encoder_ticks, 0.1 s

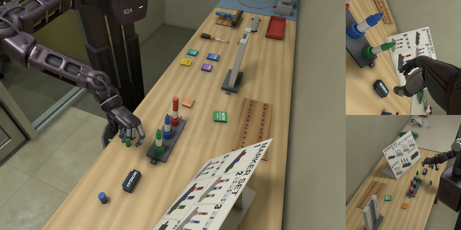R joints 82 73 -116 112 12 -36 52, 493 -315 144, 30 -33 -89, 87 49 12, 37, tips 13 15 104, 20 64 105, 6 64 106, -8 34 56, -18 33 50. Torso joints 732. Base. Camera 872 -503 695, -49 48 -73, 68 73 2
2983,2877,725,3327,2180,1641,2644,37,13,15,104,20,64,105,6,64,106,-8,34,56,-18,33,50,732,0,0,2048

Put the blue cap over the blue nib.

2954,2841,731,3179,2241,1657,2662,37,13,14,104,20,65,105,6,65,106,-8,34,55,-18,33,50,732,0,0,2048
